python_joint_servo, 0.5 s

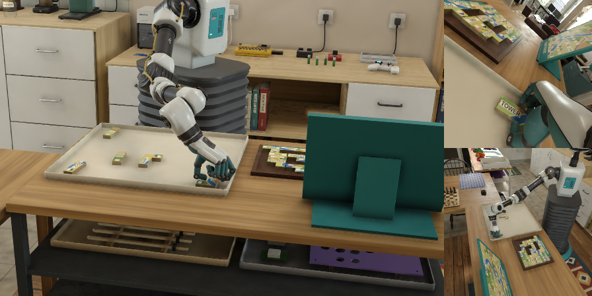R joints 41 45 55 65 -76 -55, 525 -556 12, 1 0 -100, 87 49 1, 22, tips 17 21 106, 17 73 107, 6 43 74, -10 40 66, -21 39 59. Torso joints 282. Base. Camera 1516 -1796 708, -58 74 -35, 78 62 3
arm.servo_j([0.708, 0.793, 0.961, 1.140, -1.328, -0.965])
arm.gripper.move(0.022)
arm.move_thumb(0.017, 0.021, 0.106)
arm.move_index(0.017, 0.073, 0.107)
arm.move_middle(0.006, 0.043, 0.074)
arm.move_ring(-0.010, 0.040, 0.066)
arm.move_little(-0.021, 0.039, 0.059)
torso.move(0.282)
base.move(0.000, 0.000, 0.000)

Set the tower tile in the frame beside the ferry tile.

arm.servo_j([0.705, 0.791, 0.962, 1.132, -1.330, -0.961])
arm.gripper.move(0.000)
arm.move_thumb(0.017, 0.026, 0.105)
arm.move_index(0.018, 0.062, 0.106)
arm.move_ring(-0.010, 0.040, 0.065)
arm.move_little(-0.021, 0.039, 0.058)
